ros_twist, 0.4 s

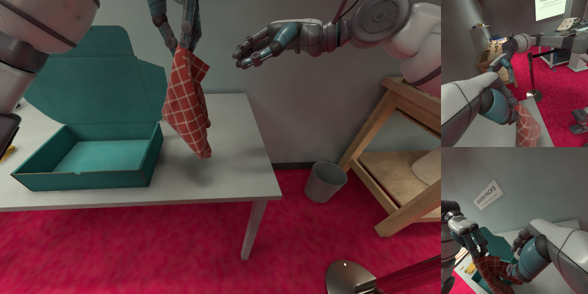R 695 -106 368, -16 89 -44, 99 17 -1, 32, tips 21 32 153, 30 84 154, 6 85 154. L 677 44 393, -30 -3 -95, -8 100 0, 0, tips 18 -52 153, 31 -64 155, 7 -61 153. Base. Head -5 42. Camera 247 -8 490, 74 -7 -67, -9 -100 0

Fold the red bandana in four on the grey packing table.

right_twist: {linear: {x: 0.037, y: 0.083, z: -0.008}, angular: {x: 0.21, y: 0.05, z: 0.41}}
right_gripper: {position: 0.029}
right_thumb: {thumb_x: 0.000, thumb_y: -0.001, thumb_z: 0.000}
right_index: {index_x: 0.000, index_y: -0.002, index_z: 0.000}
right_middle: {middle_x: 0.000, middle_y: -0.005, middle_z: 0.000}
left_twist: {linear: {x: -0.002, y: 0.000, z: -0.001}, angular: {x: 0.00, y: 0.00, z: 0.00}}
left_gripper: {position: 0.000}
left_thumb: {thumb_x: 0.000, thumb_y: 0.000, thumb_z: 0.000}
left_index: {index_x: 0.000, index_y: 0.000, index_z: 0.000}
left_middle: {middle_x: 0.000, middle_y: 0.000, middle_z: 0.000}
cmd_vel: {linear: {x: 0.000, y: 0.000}, angular: {z: 0.000}}
head: {pan: 0.00, tilt: 0.00}
